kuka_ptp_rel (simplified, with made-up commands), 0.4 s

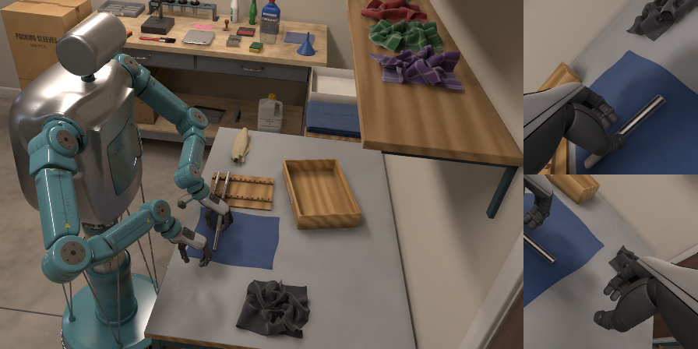R joints 43 57 -72 127 18 -70 71, 405 -211 886, 0 0 -100, 100 7 0, 30, tips 15 24 125, 21 69 125, 4 70 126. L joints 53 13 -88 96 12 -85 89, 433 0 836, 0 0 -100, -100 -5 0, 21, tips 15 -29 124, 21 -65 125, 4 -65 125. Torso joints 365. Base. Camera 673 -1177 1960, -7 80 -59, 99 13 6

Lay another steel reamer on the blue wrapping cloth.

R: PTP_REL {A1 -0.05, A2 -0.04, A3 -0.03, A4 -0.05, A5 -0.07, A6 0.02, A7 0.02}
R: GRIP(29.7)
L: PTP_REL {A1 1.74, A2 4.13, A3 0.13, A4 5.81, A5 1.90, A6 -1.76, A7 0.12}
L: GRIP(21.1)
